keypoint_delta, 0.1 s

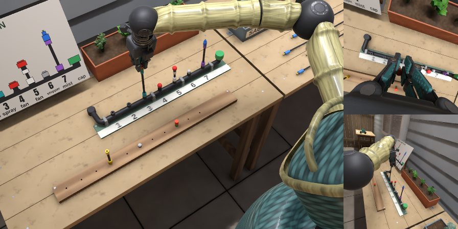R -115 936 861, -14 97 21, 83 0 55, 13. Camera 1159, 0 82 57, 100 0 0

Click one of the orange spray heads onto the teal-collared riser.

R500497500511501508490501494
